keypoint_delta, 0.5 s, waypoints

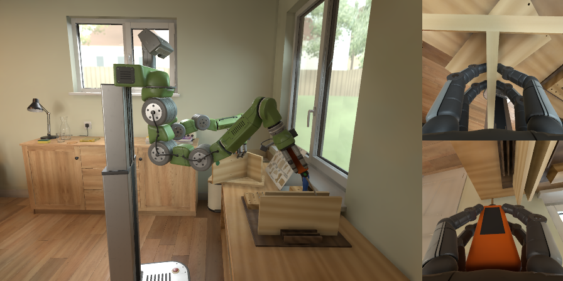R 331 272 867, 54 83 -10, 17 0 99, 31, tips 19 -23 145, 18 24 145, -18 26 146, -18 -25 145. L 200 448 1637, -3 100 1, 53 2 -85, 8, tips 19 11 145, 18 -13 145, -18 -13 146, -18 11 146. Base. Camera 1362, 0 20 98, 100 -1 0

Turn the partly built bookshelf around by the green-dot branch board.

R499498500502500514496500484t499535482i501451469m501449469r501550468 L501506500497500507504500493t500478488i500533481m500533481r500467480 B500500500
